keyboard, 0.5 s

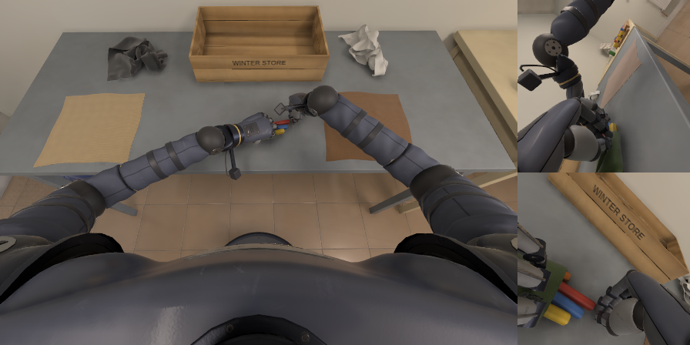R 123 579 464, 0 100 0, -20 0 98, 0, tips 15 41 124, 21 51 126, 4 49 125, -13 51 122, -28 53 109. L 32 559 387, 29 82 49, -89 42 -18, 0, tips 15 -43 124, 21 -53 126, 5 -52 125, -13 -50 122, -27 -53 109. Base. Head 0 66. Camera 596, 0 91 41, 100 0 0

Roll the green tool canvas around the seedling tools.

L> f16 thumb 0 -7 -2 index 0 4 -2 middle 0 2 0 ring 0 4 0 little 0 4 0
